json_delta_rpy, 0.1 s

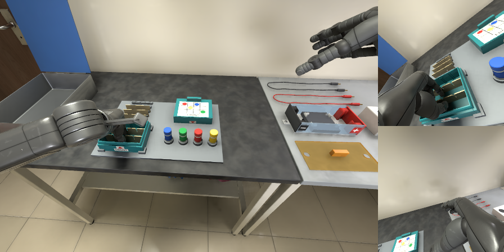R 498 -227 312, 50 55 -67, 81 -58 13, 96, tips 15 -12 123, 21 106 124, 4 106 125, -13 107 122, -28 104 102. L 531 210 41, 12 4 -99, -98 -16 -13, 4, tips 15 -35 124, 16 -62 126, 7 -45 70, -10 -41 62, -22 -40 56. Camera 183 0 437, 70 0 -71, 0 -100 0

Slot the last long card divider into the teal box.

{"left": {"position": {"x": 1.1, "y": 0.3, "z": 0.1}, "grip": 0.07, "thumb": {"thumb_x": -0.9, "thumb_y": 0.3, "thumb_z": 1.0}, "index": {"index_x": 0.2, "index_y": 1.0, "index_z": 0.0}, "ring": {"ring_x": 0.1, "ring_y": 0.3, "ring_z": 1.1}}}
